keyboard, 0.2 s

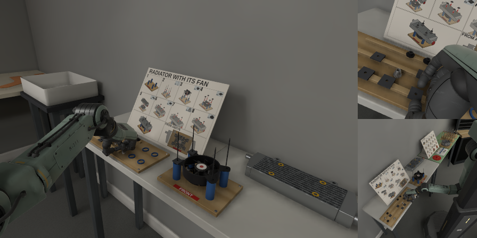R -212 441 721, -23 94 25, 65 -4 76, 14, tips 22 33 129, 23 79 131, 8 52 89, -13 49 80. Base. Camera 445, 1 39 92, 100 -4 0

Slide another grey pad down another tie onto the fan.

> x6 thumb 0 5 0 index 1 -5 0
